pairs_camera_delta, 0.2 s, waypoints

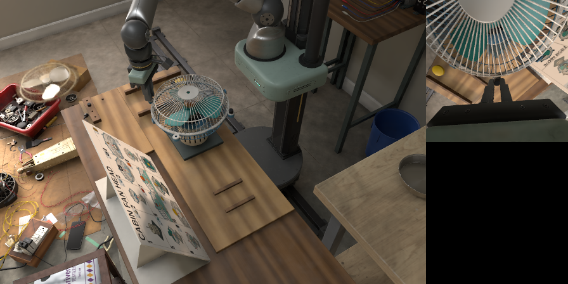R -203 -149 1193, 4 65 76, -27 74 -62, 12. Base. Camera 1797, -4 -65 -76

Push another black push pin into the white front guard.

position x=-1 y=+6 z=+7 rotation rx=-0.1 ry=+0.1 rz=+0.0 grip=-12 | base forward=+0 left=+0 turn_left=-0.1
